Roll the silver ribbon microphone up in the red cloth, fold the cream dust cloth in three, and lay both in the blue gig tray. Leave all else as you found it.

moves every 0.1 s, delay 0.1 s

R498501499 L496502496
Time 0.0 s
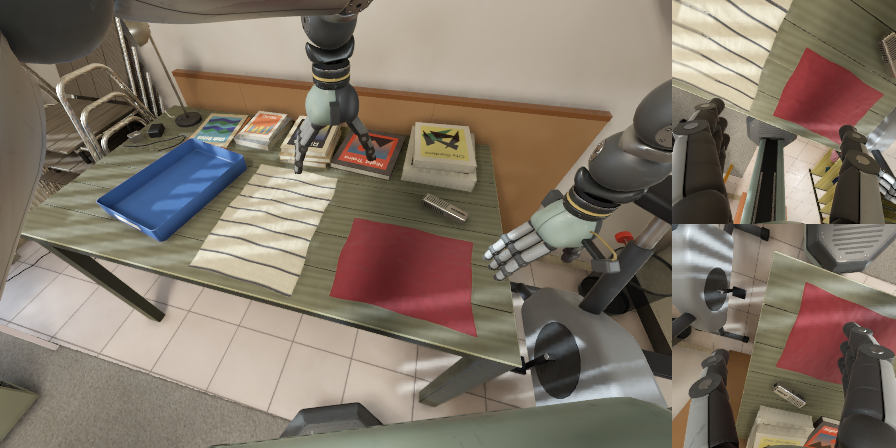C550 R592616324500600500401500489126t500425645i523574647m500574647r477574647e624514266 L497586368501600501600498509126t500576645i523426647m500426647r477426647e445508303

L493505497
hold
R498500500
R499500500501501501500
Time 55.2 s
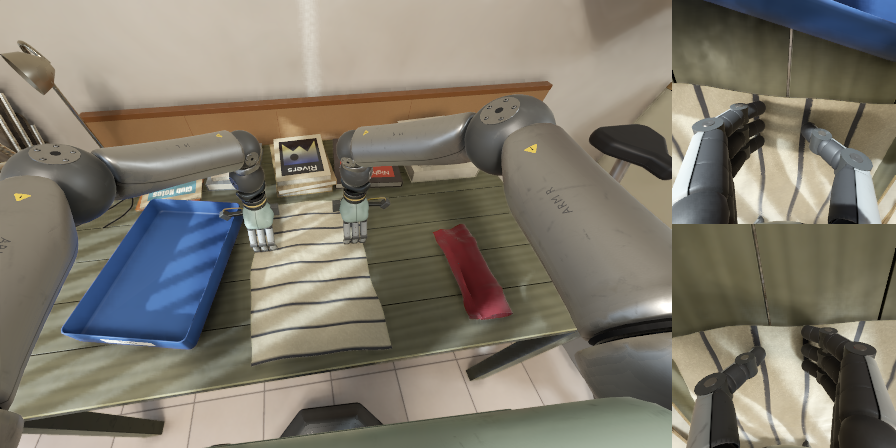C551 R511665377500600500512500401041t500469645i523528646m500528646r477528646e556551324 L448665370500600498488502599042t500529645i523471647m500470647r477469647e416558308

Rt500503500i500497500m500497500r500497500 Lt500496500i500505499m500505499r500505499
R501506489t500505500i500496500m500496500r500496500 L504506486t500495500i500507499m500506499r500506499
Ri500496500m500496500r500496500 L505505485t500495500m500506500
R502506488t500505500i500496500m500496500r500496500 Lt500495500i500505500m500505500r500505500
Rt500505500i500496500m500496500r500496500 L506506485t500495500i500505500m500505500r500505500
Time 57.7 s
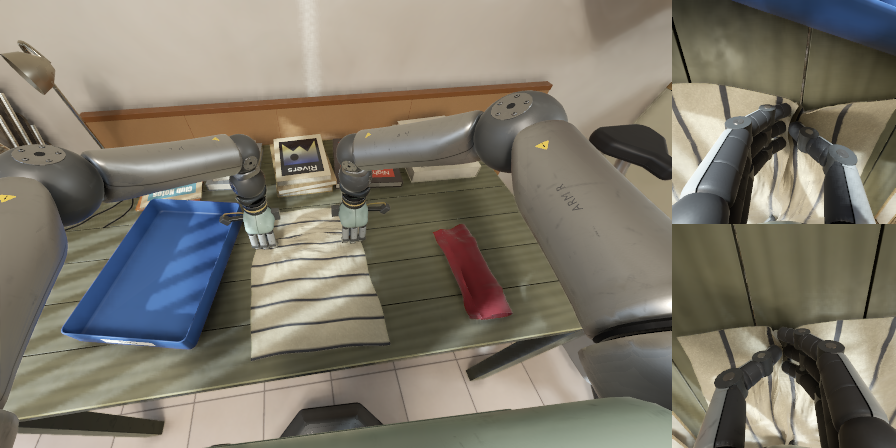C551 R511665373500600501511501401001t500489645i523502646m500508647r477502646e559550324 L449665366500600498488502599001t500514645i523499646m500495647r477498646e413558307

R503497492i500496498e486516500 L502496491
R503490492e489513501 L502489491499500500500
R503488492t500512494 L502486491i500504498m500511495
R502489493m500487495 L502489490
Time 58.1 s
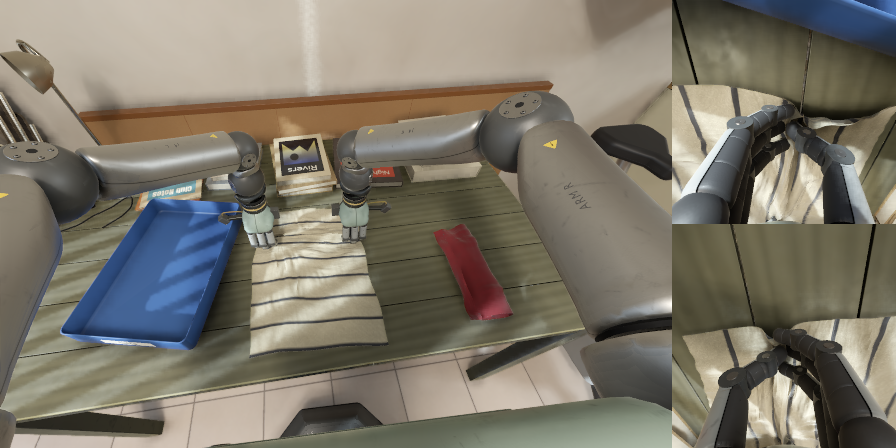C551 R511662371500600500511500401000t500496643i523497643m500510648r477498644e561550323 L449662365500600497488503599000t500511644i523503644m500494648r477502644e412556306

R501494493t500507497m500488495 L502494491m500512495
L503499492
hold
Rm500487495
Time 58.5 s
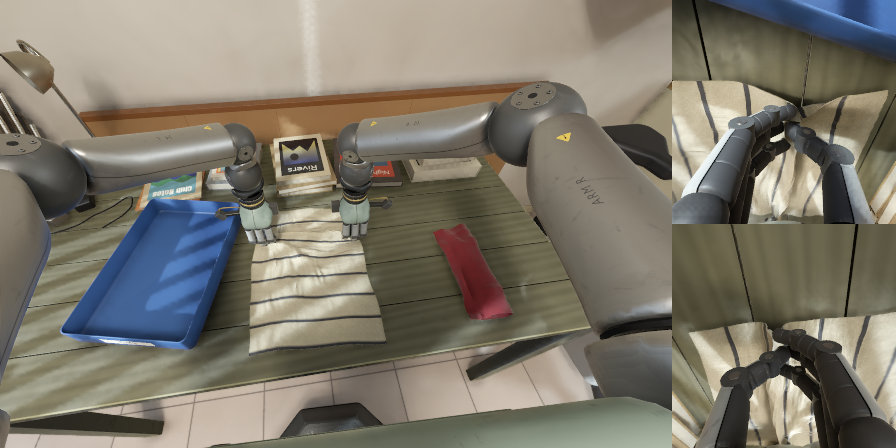C551 R511658370500600500512500401000t500498642i523497643m500509648r477497643e563547323 L449658364500600497488503599000t500511644i523505643m500494648r477502644e411554306

hold
Rt500505497m500488495r500501500
Rt500499500i500504502m500492497r500504502
R503502497t500495502i500505503m500494498r500506503 L502502493
L503502493
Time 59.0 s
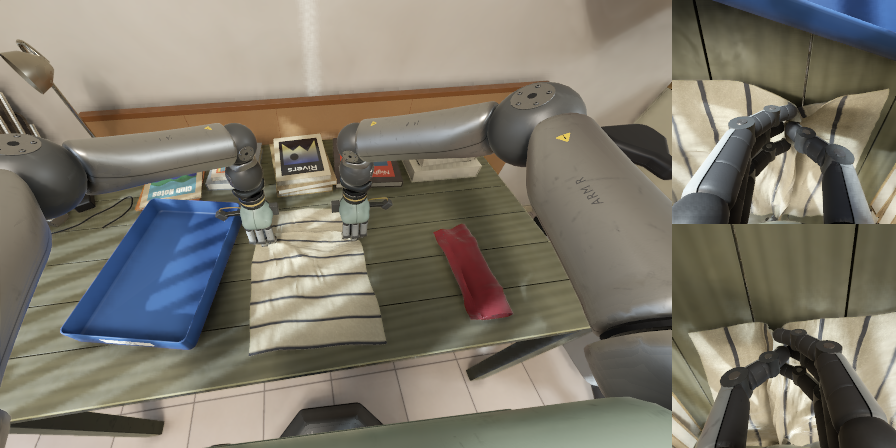C551 R511659370500600500512500401000t500497642i523499644m500509648r477499644e563547323 L450658364500600497488503599000t500511644i523505643m500494648r477503644e411554306

Rt500497501
Rr500501500 Lt500487494
hold
Rm500496498
Rt500495501i500506501m500502499r500505501
Rt500484501i500517501m500512499r500516501
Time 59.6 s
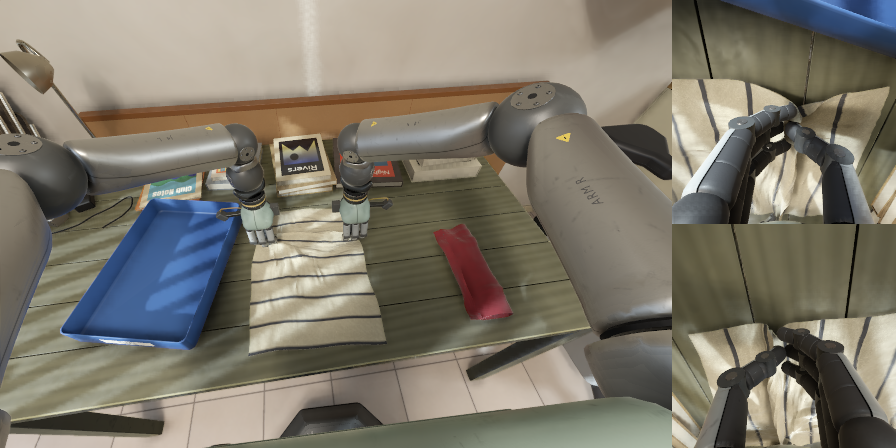C551 R511659370500600500512500401000t500493643i523503646m500508648r477503646e563548323 L450658364500600497488503599000t500510644i523505643m500494648r477503644e411554306

Rt500478501i500519500m500519500r500523501
Rt500480501i500517500m500519500r500521500
Ri500514500m500512500r500513500
Rt500494500
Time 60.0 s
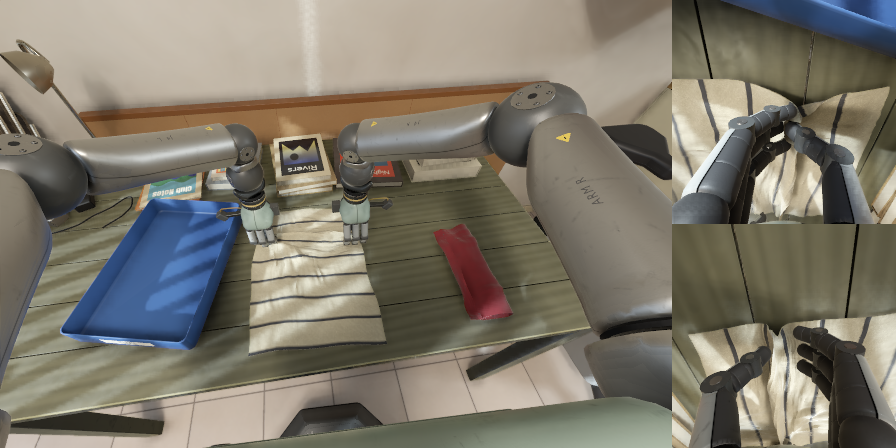C551 R511659370500600500512500401034t500474645i523521647m500525647r477524647e563548323 L450658364500600497488503599000t500510644i523505643m500494648r477503644e411554306

Rt500498500m500501499
R502501497
L501502494
R501500498
R499499499
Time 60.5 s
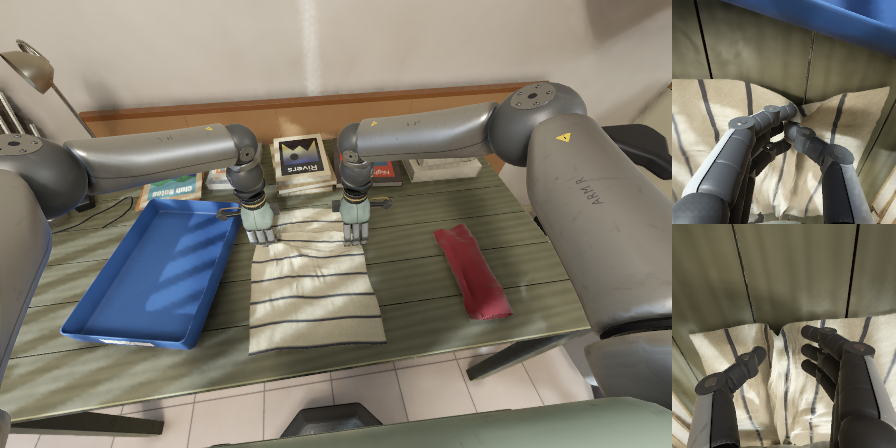C551 R511659370500600500511500401040t500470645i523528647m500528646r477528647e563547323 L450658364500600497488503599000t500510644i523505643m500494648r477503644e411554306

R498498500
R499499499500499499500
R500500497
R501501496
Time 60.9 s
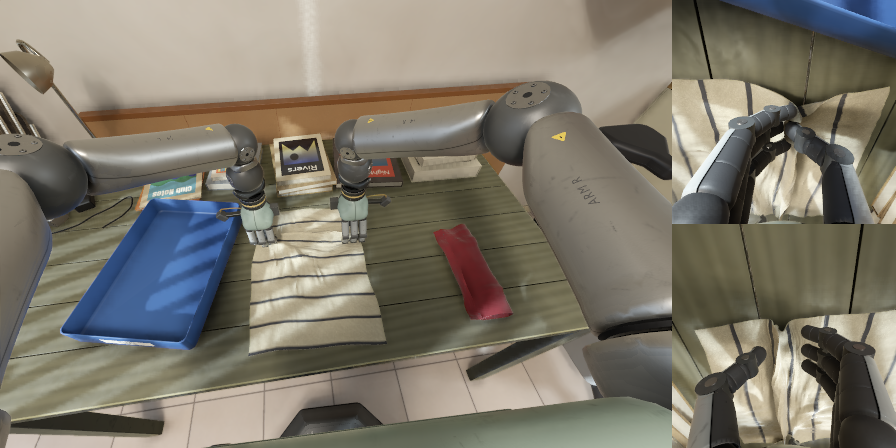C551 R510657372500600500512500401040t500470645i523528647m500528646r477528647e561547323 L450658364500600497488503599000t500510644i523505643m500494648r477503644e411554306

hold
hold
R501503495t500501500i500498500m500499500r500498500
R501509496499500500500t500502500i500499500r500499500
R500517497498500500500t500506498i500496499m500497499r500496499
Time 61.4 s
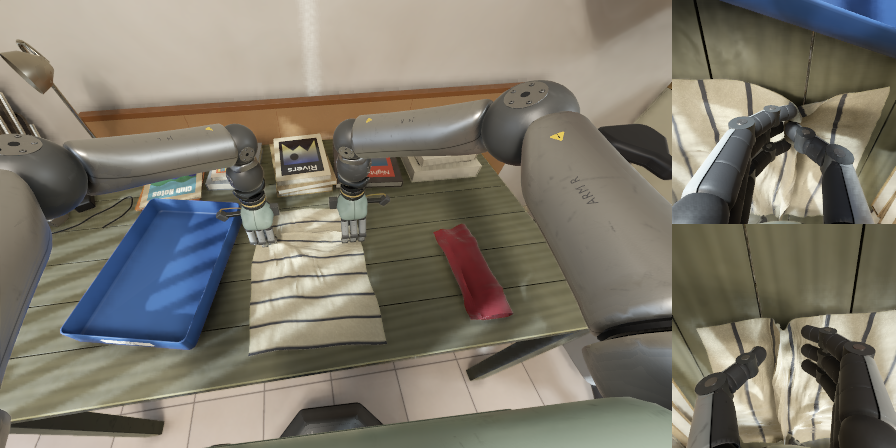C551 R510657372500600500512500401040t500470645i523528647m500528646r477528647e560547323 L450658364500600497488503599000t500510644i523505643m500494648r477503644e411554306

R501519497t500502500i500498500m500498500r500499500
R501517495t500505499i500497499m500498500r500497499
R502513493t500499501i500500501m500501501r500500501
R501509493m500500501
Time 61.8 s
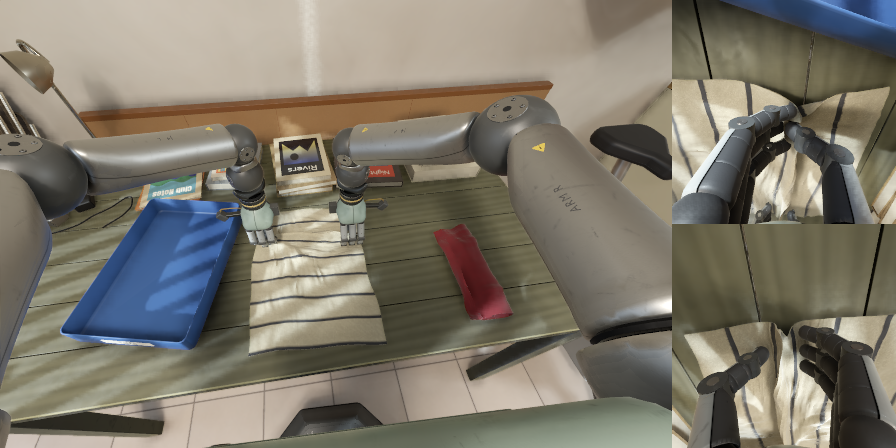C551 R509664373500600499512499401034t500474644i523525646m500525646r477525646e558552323 L450658364500600497488503599000t500510644i523505643m500494648r477503644e411554305

R501506492i500501500r500501500
R501507491
hold
hold
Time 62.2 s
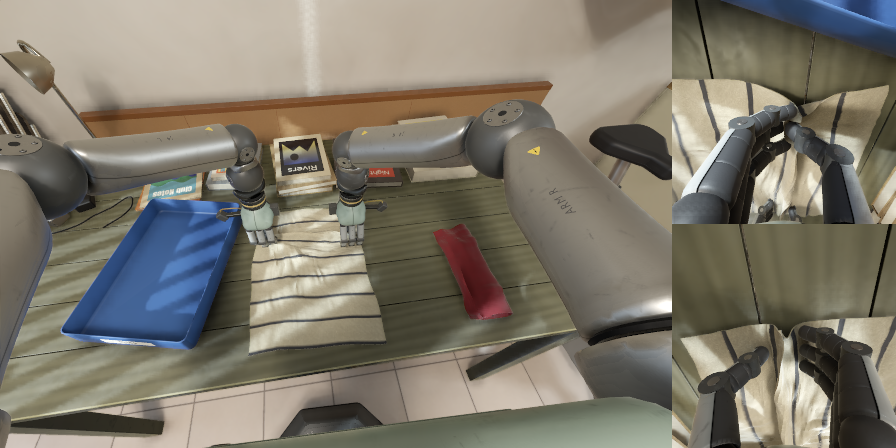C551 R509665374500600500512500401034t500473645i523525646m500526647r477525646e557553323 L450658364500600497488503599000t500510644i523505643m500494648r477503644e411554306

hold
Rt500502500i500498500m500497500r500498500
R502506490t500504500i500496500m500495500r500496500
Rm500495500
R502505490t500504500i500496500m500495500r500496500
R502505489t500504500i500496500m500495500r500496500
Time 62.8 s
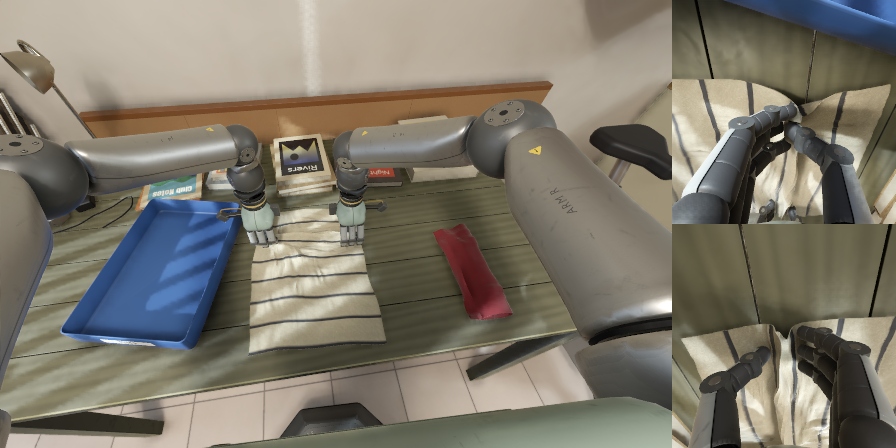C551 R509665374500600500512500401027t500476645i523522646m500521646r477522646e558553323 L450659364500600497488503599000t500510644i523505643m500494648r477503643e411554306

R502505489t500504500i500496500m500495500r500496500
R502505489t500504500i500496500m500495500r500496500
Rt500504500i500496500m500496500r500496500
R502505490t500504500i500496500m500496500r500496500
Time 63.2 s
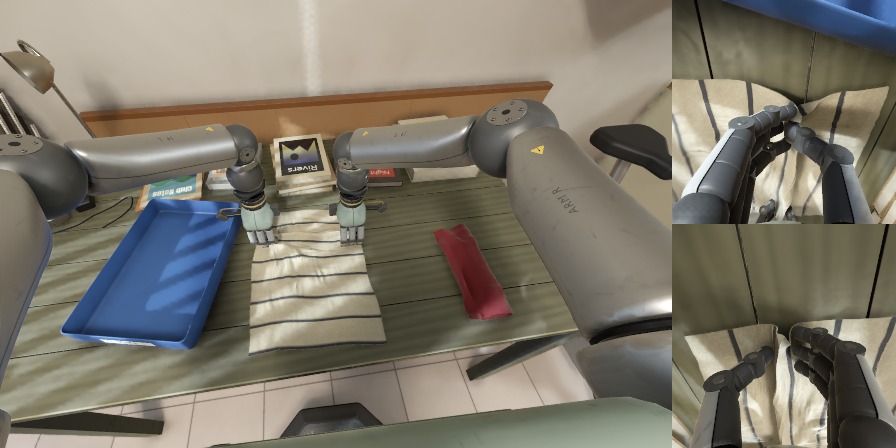C551 R509665373500600500512500401019t500480644i523518646m500517646r477518646e558552323 L450658364500600497488503599000t500510644i523505643m500494648r477503643e411554306

R503505490t500504500i500496500m500496500r500496500
R503505490i500496500m500496500r500496500
R503505490t500503501i500496501m500496501r500496501
R502505490t500503501i500496501m500496501r500496501
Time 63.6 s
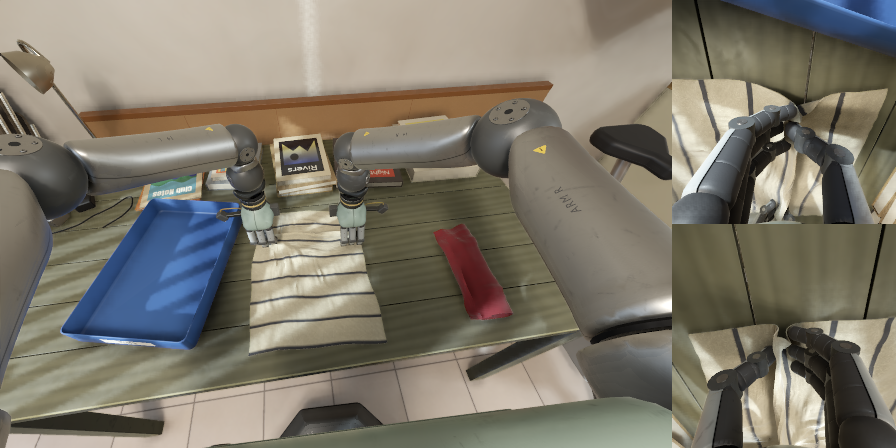C551 R510665372500600500512500401010t500484644i523514646m500512646r477513646e559552323 L450658364500600497488503599000t500510644i523505643m500494648r477503643e411554306

R502506490t500504500i500496500m500495500r500496500
R503506491t500505500i500495500m500494500r500495500
R503505491t500505500i500495500m500494500r500495500
Ri500495500m500495500r500495500
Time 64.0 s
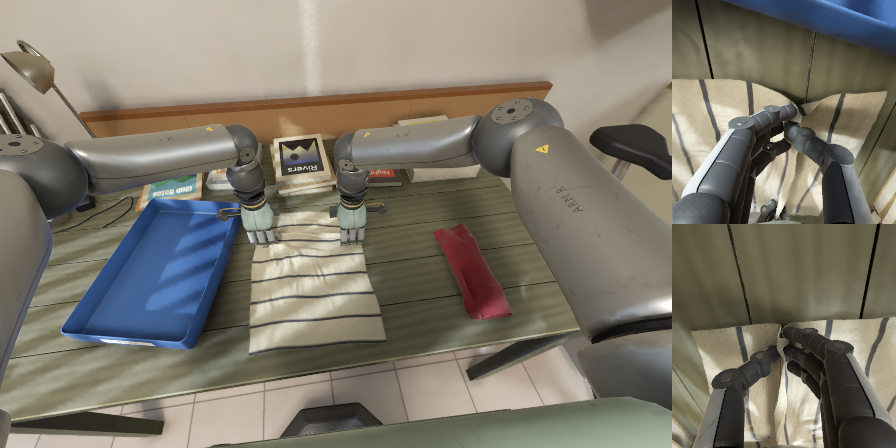C551 R510665371500600500512500401002t500487645i523509646m500507647r477509646e559552323 L450658364500600497488503599000t500510644i523505643m500494648r477503643e411554306

Rt500500499i500495500m500494500r500495500
Rt500500499i500494500m500498499r500495500
Rt500503499i500499500m500497499r500499500
Rt500509497i500498498m500495498r500498498
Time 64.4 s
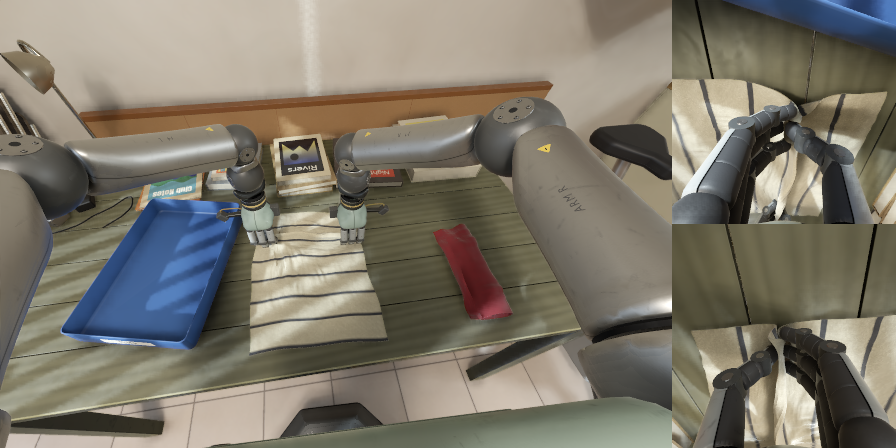C551 R510664371500600500512500401001t500486645i523504647m500505648r477503647e560552323 L450658364500600497488503599000t500510644i523505643m500494648r477503643e411554306

R502501496500500500500t500515494i500496497m500492496r500496497
R502500494t500517493i500494497m500490496r500494497
R502498492499501499500
R503492492t500515493
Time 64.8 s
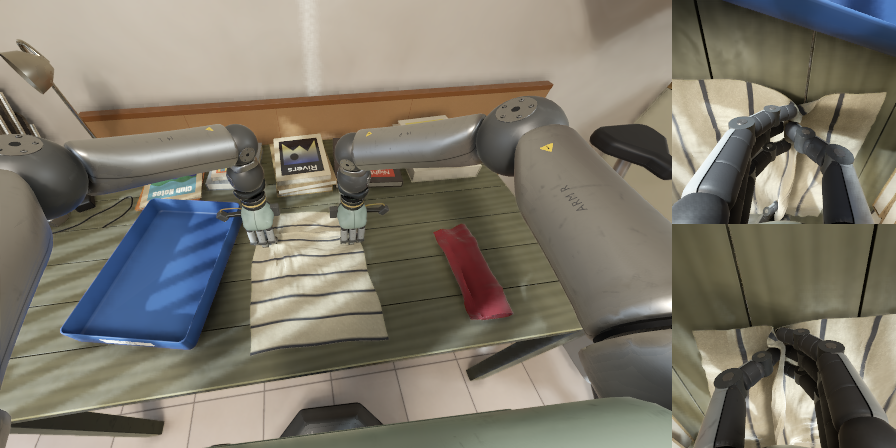C551 R510664370499600500512500401000t500489645i523500645m500507648r477500645e561552323 L450659363500600497488503599000t500510644i523505643m500494648r477503643e411554306

R502488492499500500500
R502489493t500514493m500486494
R502493494i500499499
R502497496
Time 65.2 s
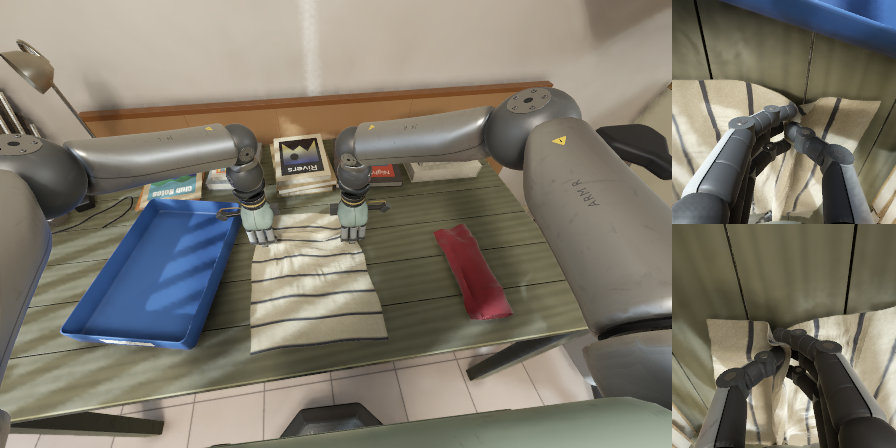C551 R510660369500600499512499401000t500492644i523498644m500508649r477498644e562549323 L450658364500600497488503599000t500510644i523505643m500494648r477503643e411554306

hold
hold
R503495494 L501495492500500500500
R503487490 L501487488501500500500
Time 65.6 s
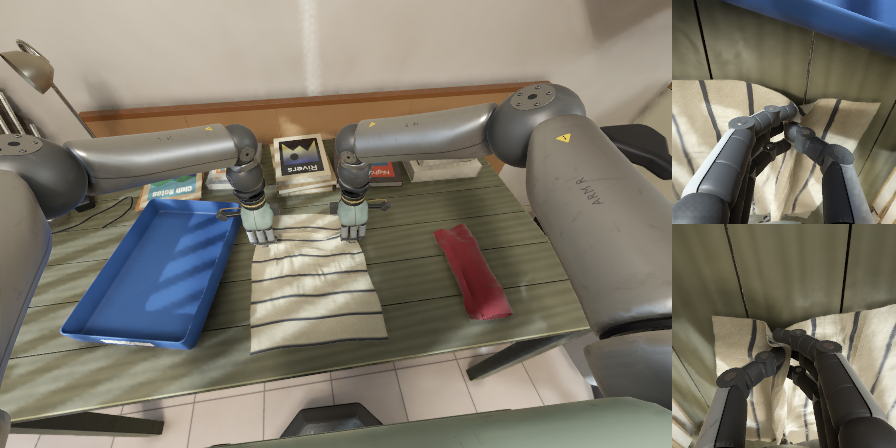C551 R510658368500600499512499401000t500492644i523497643m500509649r477498644e563548323 L450658364500600497488503599000t500510644i523505643m500494648r477503643e411554306

R504477484501500499500 L502477483501501500500
R505470478 L503470477501501500500e503482500
R506467473 L504467472502500500500e500476498
R507470469500500500500 L504469468e498476496
